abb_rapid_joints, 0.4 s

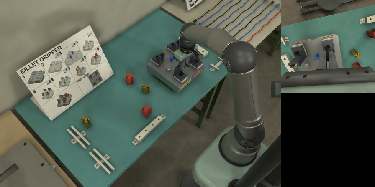R joints -24 18 -45 113 15 55 158, 463 -111 192, 0 0 -100, 12 99 0, 6. Torso joints 538. Base. Camera -17 663 1251, 40 -40 -82, -71 -71 0
MoveAbsJ [-23.8,17.9,-45.1,113.1,15.4,54.7,157.9], vmax, fine, tool0;
g_MoveTo 5.6;
Set_torso [538.5];
Set_base [0.0,0.0,0.0];

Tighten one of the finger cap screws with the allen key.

MoveAbsJ [-24.8,18.7,-46.6,112.9,16.6,55.4,165.5], vmax, fine, tool0;
g_MoveTo 0.2;
Set_base [0.0,-0.1,0.0];
